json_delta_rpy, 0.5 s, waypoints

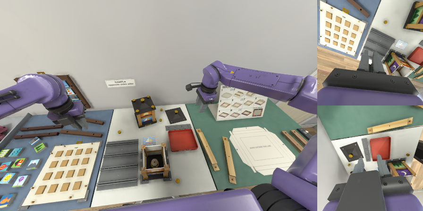R 488 -278 265, 0 0 -100, -100 -3 0, 40. L 407 290 302, 0 0 -100, 22 -97 0, 14. Base. Camera 129 -9 701, 67 -8 -74, -11 -99 0

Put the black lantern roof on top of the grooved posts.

{"right": {"position": {"x": 146.9, "y": 44.5, "z": -148.8}, "rotation": {"roll": 0.0, "pitch": -0.3, "yaw": 12.5}}, "left": {"position": {"x": -0.3, "y": 0.0, "z": 0.1}}, "base": {"forward": 0.1, "left": 0.0, "turn_left": 0.0}}
